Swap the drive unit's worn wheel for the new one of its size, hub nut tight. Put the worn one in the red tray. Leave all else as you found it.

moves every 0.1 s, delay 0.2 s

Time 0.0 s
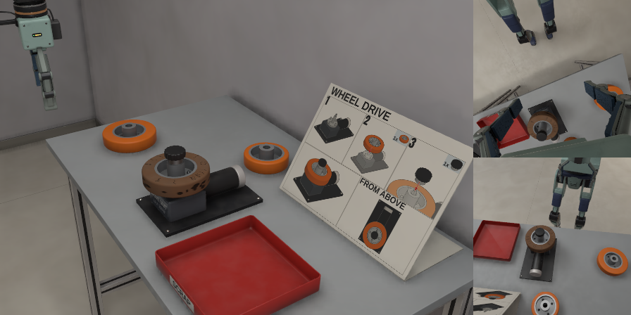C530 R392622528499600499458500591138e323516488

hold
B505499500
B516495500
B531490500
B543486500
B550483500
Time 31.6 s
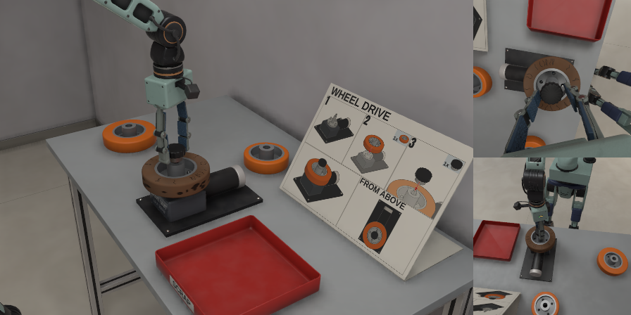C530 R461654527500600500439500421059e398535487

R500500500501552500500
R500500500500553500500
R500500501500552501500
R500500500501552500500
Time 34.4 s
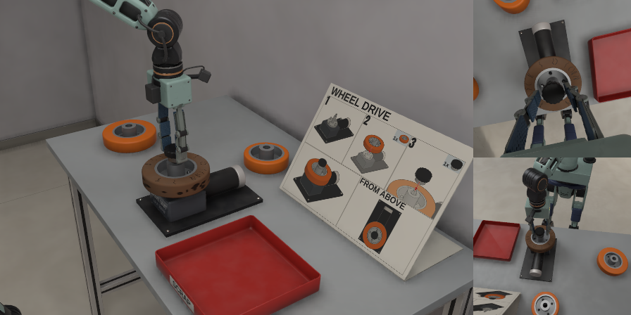C530 R461653527500600500558500419059e383541526

hold
hold
hold
hold
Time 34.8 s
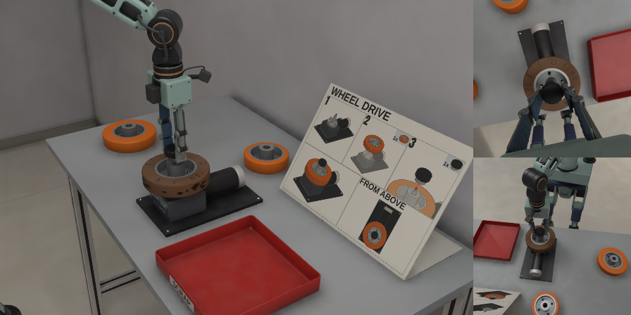C530 R461653527500600499558499419048e383541526

hold
R498500502500477500500
R498500502500455500500
R498500502500447500500
R498500502500447500500
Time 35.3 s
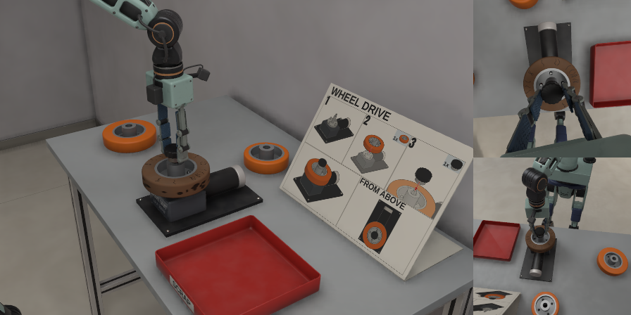C530 R461653527500600500581499442048e384539523

R498500503500447500500
R498500503500446500500
R497500503500447500500
R497500503500446500500
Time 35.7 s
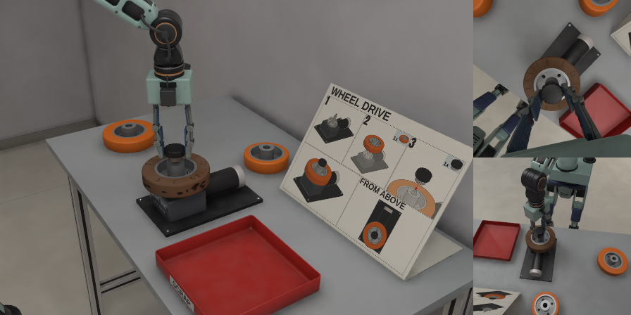C530 R461653527500600500600500508048e386537518

R497499502500446500500
R497499502500446500500
R497499502500446500500
R496499502500447500500
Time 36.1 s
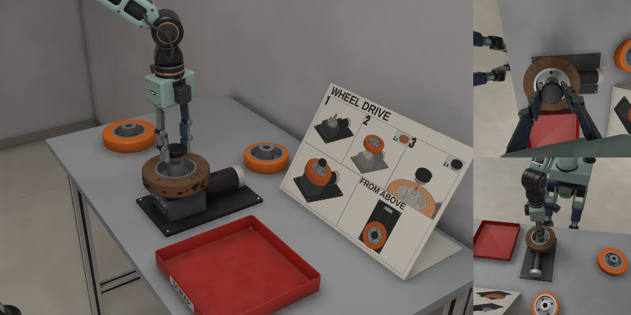C530 R461653527500600500563500578048e388535512

R496499501500447500500
R496499501499447501500
R496499501499446501500
R496499500499446501500
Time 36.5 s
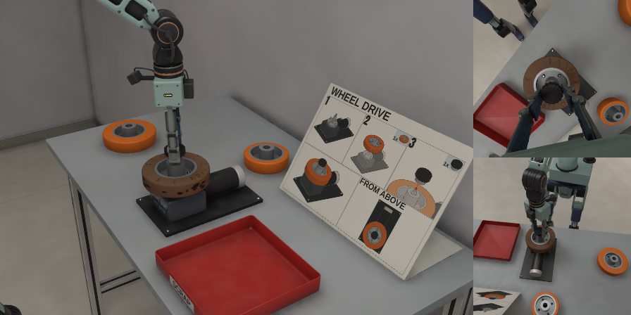C530 R461653527501600500488500599048e390534505

R497499500498446500500
R497499500498446500500
R497498500498447500500
R497498499498446499500e502499492
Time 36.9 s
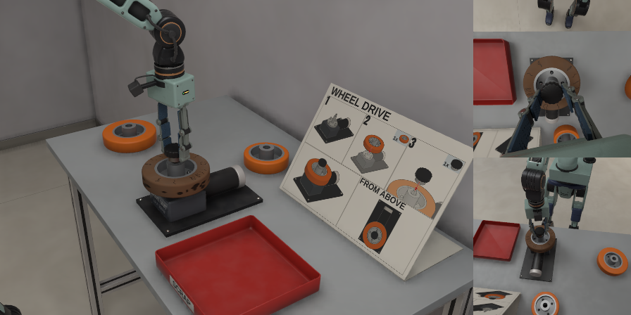C530 R461653528500600501414499552048e394534497

R497498499499447499500
R498498499499446498500
R498498499499447498500
R498498499499447498500
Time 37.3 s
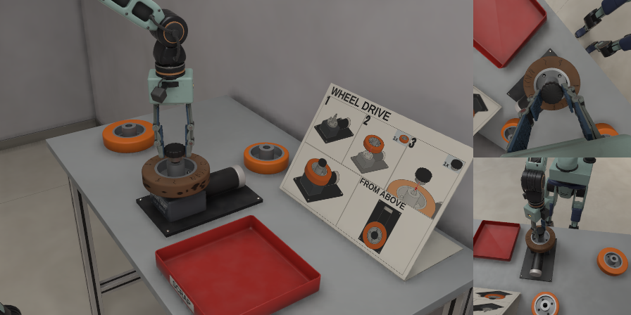C530 R461653528499600500401499484048e396534494

R499498499500446499500
R499498499500447499500
R499498499500446499500
R499498499500450500500
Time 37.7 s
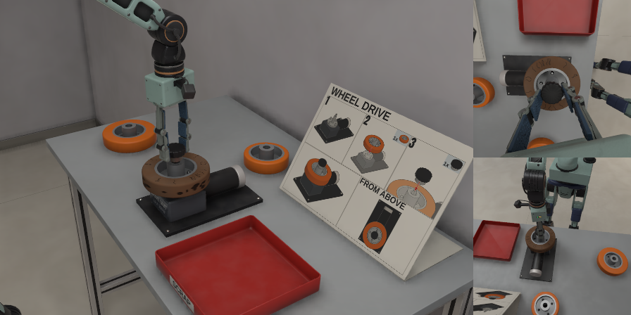C530 R461653528499600499443499418048e398535489

R500498499500470500500
hold
hold
R500498500500500500500
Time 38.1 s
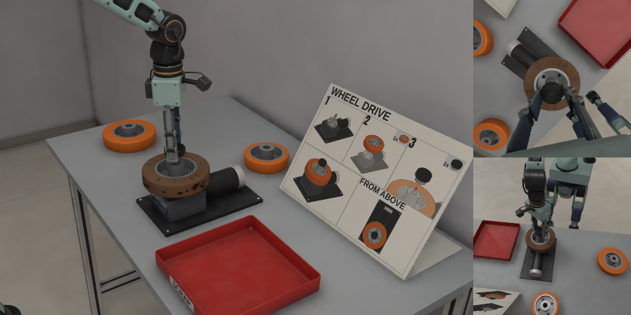C530 R461653528500600500498500400048e400536483

R500498500500500500514
R500499500500500500511
R499501500500504500500
R499502500501522500500
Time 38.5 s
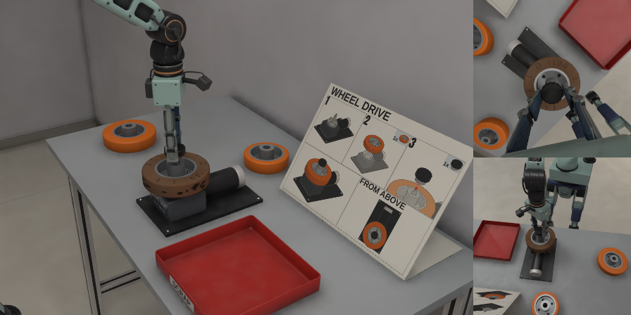C530 R461653528500600500498500400054e400536483

R500501500501542500500
R500500500501551501500
R500500500500553501500
R500500500500552500500
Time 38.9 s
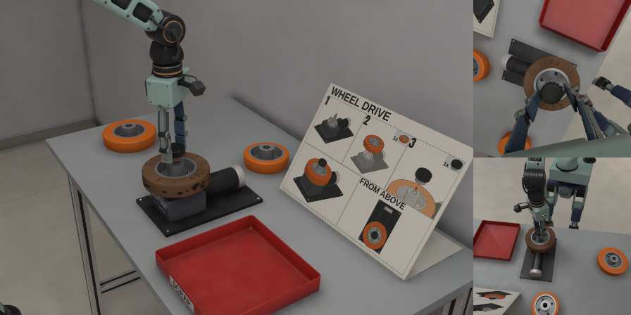C530 R460653527500600500456500410059e399535485

R500499501500552500500
R500499500500552500500
R500500500501552500500
R499501500501552500500
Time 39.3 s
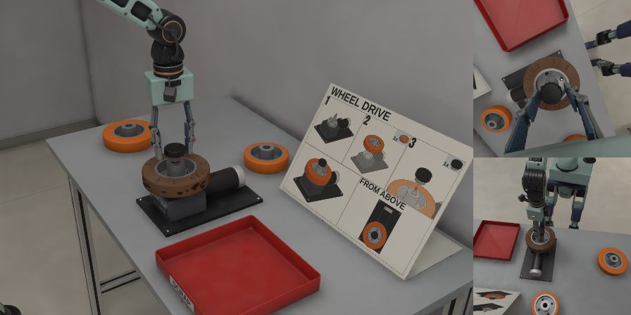C530 R461653527500600500402500480059e396534493

R500500500500552500500
R500500501500552500500
R500500501501552500500
R500500500501552500500
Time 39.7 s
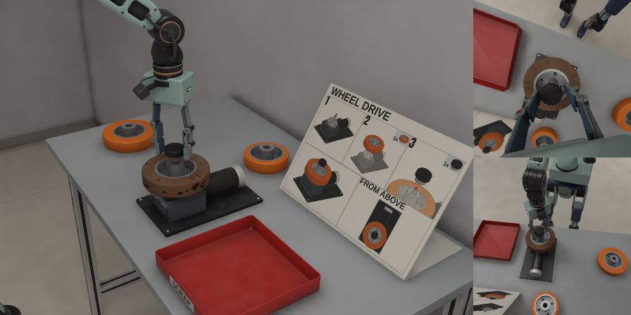C530 R461653528500600500418500557059e393534499

R500500500500552501500
R500500500500552501500
R500500500500552500500
R499500500501552500500
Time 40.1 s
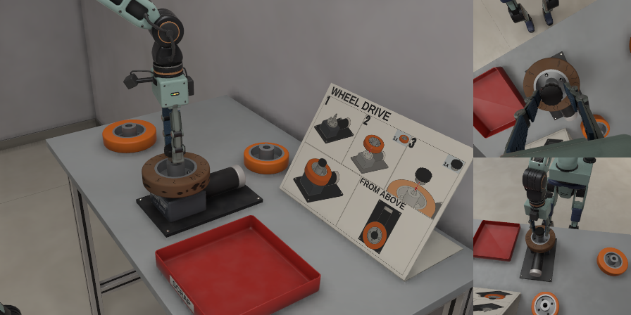C530 R461653528500600500474500596059e391534503

R499500500501552500500
R500500500500552500500
R500501500500553501500e494505519
R500500500500553500500
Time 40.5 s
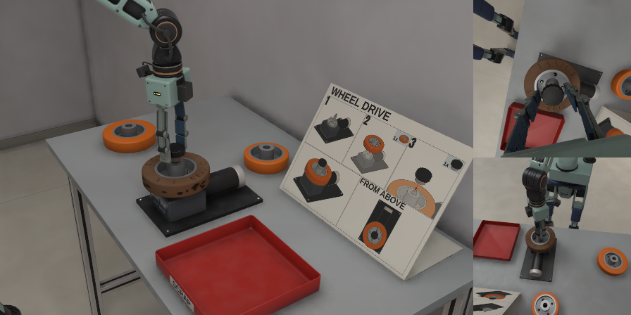C530 R460653527500600500559500581059e388535510

R500500500500552500500
R500500500501552500500
R501500500501552500500
R500500500500552501500
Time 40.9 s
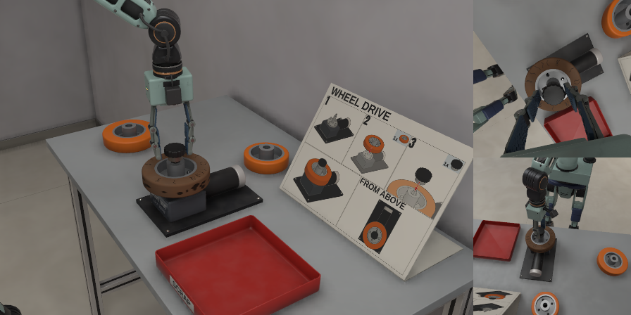C530 R461653527500600500599500513059e386537518

R499501501500552501500
R500501501500553500500
R499501500500549500500
R500500500500529500500
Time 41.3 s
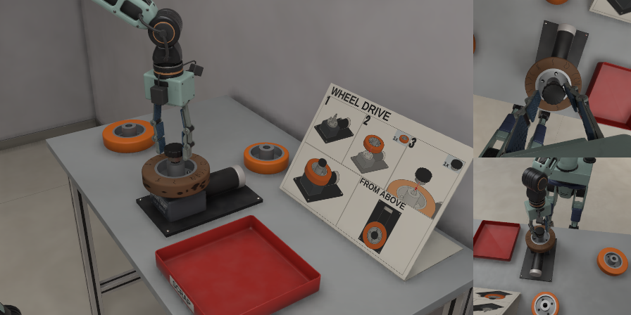C530 R461653528500600500584500445059e384539522

R500500500500510500500
hold
R500500500500500500479
hold
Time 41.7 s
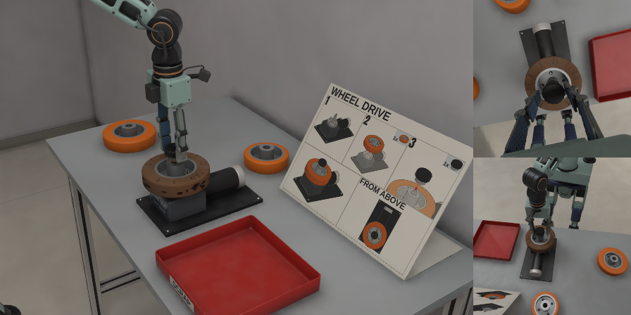C530 R460653528500600500558500419059e383541527

hold
R498500502
hold
hold
